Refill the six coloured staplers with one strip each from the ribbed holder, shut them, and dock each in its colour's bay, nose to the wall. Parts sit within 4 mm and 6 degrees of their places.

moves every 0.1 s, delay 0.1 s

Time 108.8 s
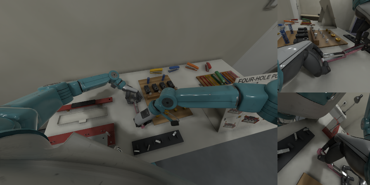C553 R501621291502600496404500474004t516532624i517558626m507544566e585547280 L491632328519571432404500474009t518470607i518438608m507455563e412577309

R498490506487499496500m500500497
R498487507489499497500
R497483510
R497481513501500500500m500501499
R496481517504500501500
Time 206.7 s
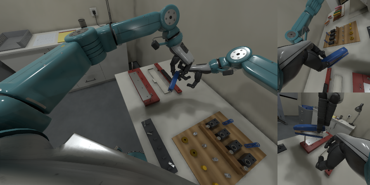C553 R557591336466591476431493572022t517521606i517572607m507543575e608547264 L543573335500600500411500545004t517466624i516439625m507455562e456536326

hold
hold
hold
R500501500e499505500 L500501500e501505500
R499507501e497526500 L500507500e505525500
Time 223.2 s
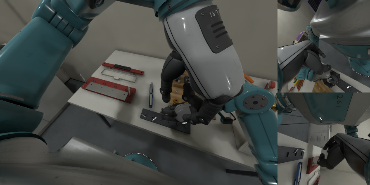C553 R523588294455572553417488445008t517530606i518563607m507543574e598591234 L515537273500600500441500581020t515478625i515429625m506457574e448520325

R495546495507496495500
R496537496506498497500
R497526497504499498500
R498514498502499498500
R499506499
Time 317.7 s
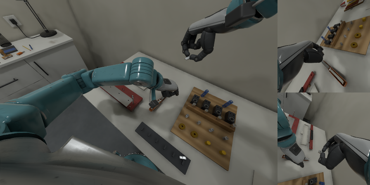C553 R540544323500600500468500595000t517534606i519554609m506544563e599538271 L529590313508600505408509463000t524419590i521391623m506457574e435569318

B516468547
B513473540
B511478533
Rt502505498i501495496m500501499 B508483525
B505489516
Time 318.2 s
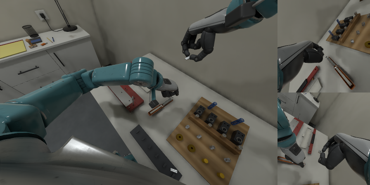C553 R540544323500600500468500595000t517534607i519554608m506545563e599538271 L529590313508600505408509463000t524419590i521391623m506457574e435569318

B502495507
hold
hold
hold
Ri500497499
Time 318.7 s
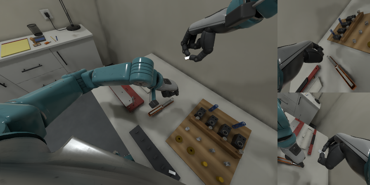C553 R540544323500600500468500595001t518534607i520553607m506545562e599538271 L529590313508600505408509463000t524419590i521391623m506457574e436569318

hold
hold
R502511501500499500500 L502508502500497500500
R505523503500497500500 L504517505500494499500
R508536506500496500500 L505526507500490499500
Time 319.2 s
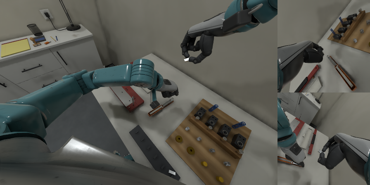C553 R541549323500600500467500594001t519534607i519554607m506545562e601542270 L530594314508600505409509459000t524419590i521391623m506457574e436571317

R510545507500495500500 L506530509500488499500
R511549506500494500500 L506528508500489499500
R511550506500494500500 L505521506500492499500
R511550507500494500500 L502511503500495499500
R511550507500494500500
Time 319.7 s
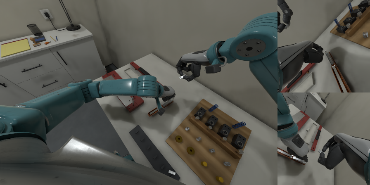C553 R546574327500600500457500590001t519534607i519554608m506545562e605557261 L532606317509599506418510444000t524419590i521391623m506457574e437578313

R511550507500494500500 L500500500
R511550507500494500500
R511549507500494500500
R510547506501494500500
R508538505501496500500
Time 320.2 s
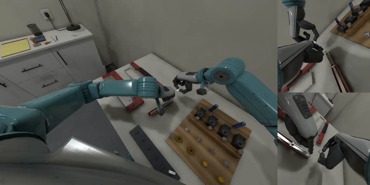C553 R552601331500600500447500585001t519534607i519554608m506545562e606569254 L532606317509599506418511444000t524419590i521391623m506457574e437579313

R506527503500497500500
R503515502
R502506501
Rt500506497
hold
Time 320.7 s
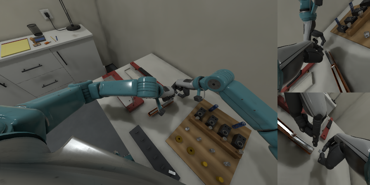C553 R554609332500600500444500583001t518534607i519554608m506545562e605572252 L532606317509599506418511444000t524419590i521391623m506457574e437579313

R500500500
hold
hold
L502508502t502497497
L504516504500501501500
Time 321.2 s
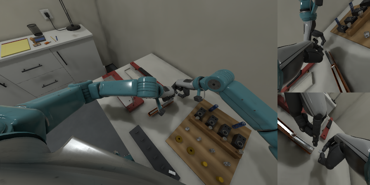C553 R554609332500600500444500583000t518534607i519554608m506545562e605572252 L532607318509599506418511444000t525419590i521391623m506457574e437579312

L503518503
L501515501
L500514500
L499513499
L495509497i500503501
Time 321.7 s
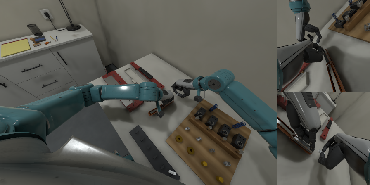C553 R554609332500600500444500583000t518534607i519554608m506545562e605572252 L533615319509599506418511444000t526418590i521389622m506457574e437582310

L491505494i500505502
L489502493i500508503
L489502493i501510504e490499500
L489503493i501511504e491499500
L488503492i501512504e491500499
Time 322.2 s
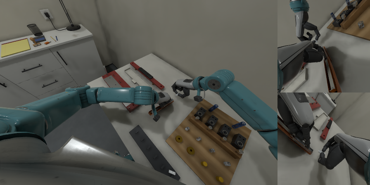C553 R554609332500600500444500583000t518534607i519554608m506545562e605572252 L528615315510599507418512444000t526418590i522391623m506457574e432582309

L488504492
L489504493
Rt500507496i500497499 L493505495i499509503
Li499507502
Li499507502
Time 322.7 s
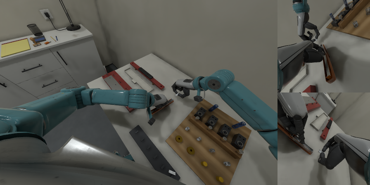C553 R554609332500600500444500583000t518535607i519555609m506545562e605572252 L525615313510599507418512444000t526419590i521392623m506457574e428583309

L498504499i500507502
Li500506502
Li501503501
R497501499 Li502500500
R489505494499500502500 L499505500i503497499
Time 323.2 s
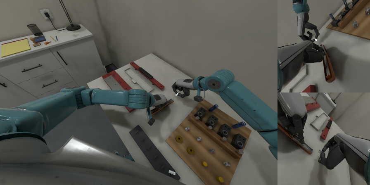C553 R553609331500600500444500583000t517535606i519555609m506545562e605572252 L525615313510599507418512445000t526419591i521391623m506457574e428583309

R482510490e498505498 Li503495498
R480512488499499502500
R483513490499499502500 L499504499i501503501
R490512494499500502500 Lt500499499i500507503
R496509498
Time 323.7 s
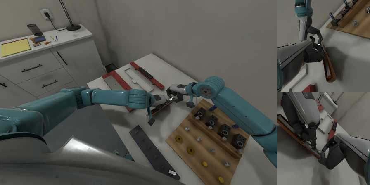C553 R545615326496600498444500583000t517535606i519555609m506545562e603576251 L524616313510599507418512444000t526417589i522386621m506457574e428583308

R500505499t501505497i501495497
hold
R501502499
R501501499
R502501498
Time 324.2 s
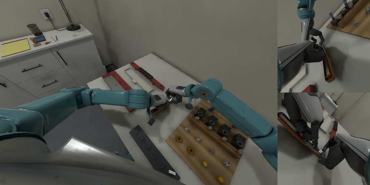C553 R545616326496600498444500583000t518535606i519555608m506545562e604576250 L524616313510599507418512444000t526418589i522387621m506457574e428583308

hold
R500501501
R499501502
hold
hold
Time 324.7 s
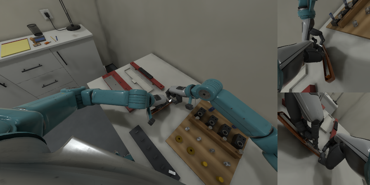C553 R545617326496600498444500583000t518535606i519555608m506545562e604576250 L524616313510599507418512444000t526418589i522387621m506457574e428583308

Rt500503499i501497499
R501500501t500501500i500499500
Rt500499500i500501500
R501500501t500498500i499502500
R501496501499500502500t500497500i499503500
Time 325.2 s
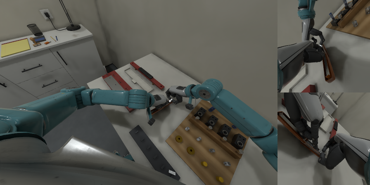C553 R545617326496600498444500583002t518534606i519555608m506545562e604576250 L524616313510599507418512444000t526418589i522387621m506457574e428583308

R502492502497500505500t500497500i499503500
R504494503493500509500t500494500i499509500m500499504
R506499504491500513500t499490501i499513499m500498507 L500504500
R507501505490500515500t499490500i499513499m500498507 L502503502
R507502505489500516500t499495500m500500506 L503502504498499502500
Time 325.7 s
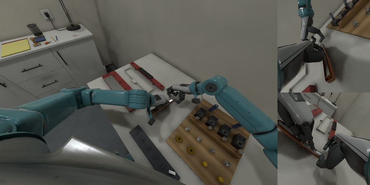C553 R547614327478596485444500583018t517523607i517569608m506543569e603575251 L525616313510599507418512444000t526418589i522387621m506457574e429583309

R506502504489500516500m500500505 L503496504498499503500
R506502504489500516500 L501488502
R506502504489500516500 L498478499
R506503504490500515500 L495471497i500503501
R503506502490500514500 L495472496
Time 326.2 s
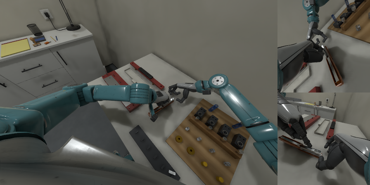C553 R549615329451581467444500583021t517521607i517573608m506543574e598577255 L525607313508600505418509444000t526419590i522391623m506457574e431580311

R499509499491500513500 L496479497
R494512496495500508500 L498488498
R491514494498500503500m500500501 L499496499
R493510495
R497505497
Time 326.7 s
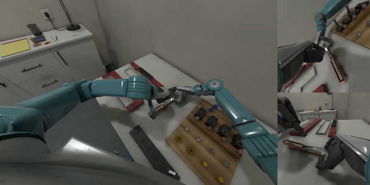C553 R546620327441570460444500583021t517521607i517573608m506543574e594580256 L523601312507600505418509443000t526419591i522392623m506457574e432578313

hold
hold
hold
Rt500505500i500495500 L499501499500505500500t493533527i493507502
L498501498501509500500t489560534i493512501e490493503
Ri500495500 L496501498501513500500i495511501
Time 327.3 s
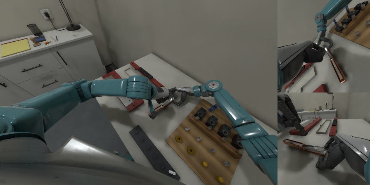C553 R546620326441571460444500583018t517524606i517570608m506543575e594580256 L523601312507600505415509447000t523433607i518397625m506457574e430576314

Ri500495500 L496501497502517500500i498511500
Rt500501500i500495500 L496501496502519500500t498515501i500512500
Rt500502500i500495500 L495501496502519500500t499509500i500512500
Rt500503500i500495500 L495501497502519500500i500511500
Rt500504500i500495500 L496501497501519500500t500498500i500512500
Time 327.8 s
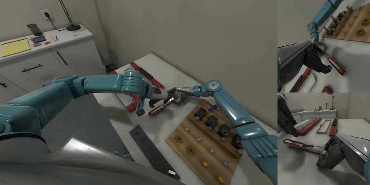C553 R546620326441571460444500583010t517527606i518563608m506543575e594580256 L521602310509599507403510478030t515482625i515417625m506457574e422572315

Rt500501499i500498499m500500499 L496501497502518500500t500500499i500504500
Rt500504498i501495497m500500497 L495501496502518500500t500492499i500509499m500500498
Rt501508496i502493495 L495501496502519500500t500497500i500503500m500499500
Rt500504498i501496497m500500497 L496501497502519501500t500496500i500506499
Rt500502499i501496498m500500497 L496501496502518501500t500501500i500499500m500500501
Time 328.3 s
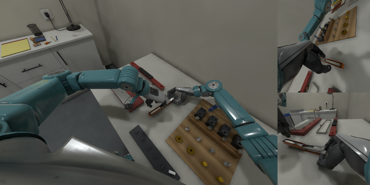C553 R546620326441571460444500583008t518530606i518562608m506543572e594580256 L519602308511599507401510513021t515478624i515428625m506456573e419567316

Rm500500497 L495501496502518500500t500501500m500500501
R499501500m500500497 L495501496503519500500
R499502500i500495498m500500497 L495501497503519501500
R500502500 L496501496503519501500
Rt500502498i501494497m500500497 L496502496503518501500
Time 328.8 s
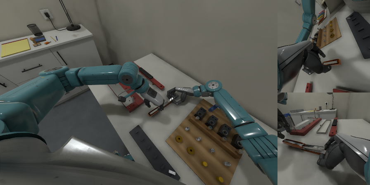C553 R546621327441571460444500583008t518530606i518563608m507543567e594581256 L516603306512599508412507546022t515478624i516428625m506456574e419564318

Rt500503498i501493497m500500497 L496502497503518501500
Rt500505497 L496501497502519501500
Ri501492496m500501498 L495501496503519501500
Rt500507497i502491496 L496503497503518501500
Rt500507496m500501499 L498511498502515501500
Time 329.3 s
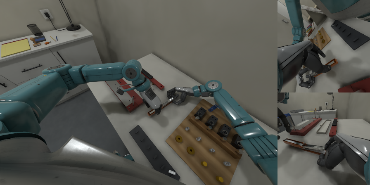C553 R546621327441571461444499583008t518530606i518563608m507544563e594581256 L514604304514599509433503574022t515478624i516428625m506456574e423563319

Ri502490495 L500519499502512501500
L501522501
L502521502501502500500e504506498
L502514501
L501505501500500500500
